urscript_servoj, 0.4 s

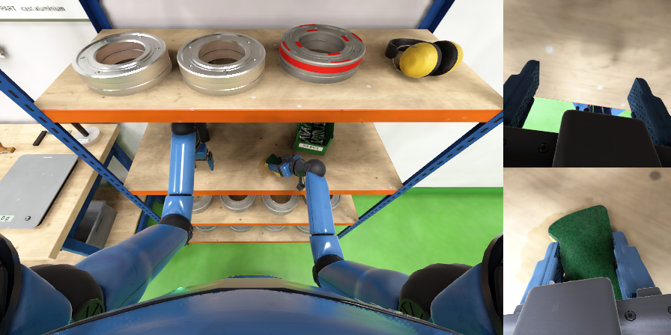R joints 0 7 94 33 -64 -45, 610 -109 24, 58 49 -65, 64 -77 0, 52. L joints 0 25 91 0 -115 0, 567 216 63, 0 0 -100, 0 -100 0, 94. Torso joints 783. Camera 100 1 749, 56 0 -83, 0 -100 0
servoj([0.0059, 0.1253, 1.6428, 0.5758, -1.1156, -0.7786]) # right
rq_move(114) # right
servoj([-0.0006, 0.4285, 1.5817, 0.0000, -2.0099, 0.0002]) # left
rq_move(0) # left
set_torso([0.783])

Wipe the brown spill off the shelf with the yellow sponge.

servoj([0.0707, 0.1963, 1.5453, 0.6102, -1.1309, -0.8495]) # right
rq_move(121) # right
servoj([-0.0005, 0.4302, 1.5785, -0.0003, -2.0094, 0.0003]) # left
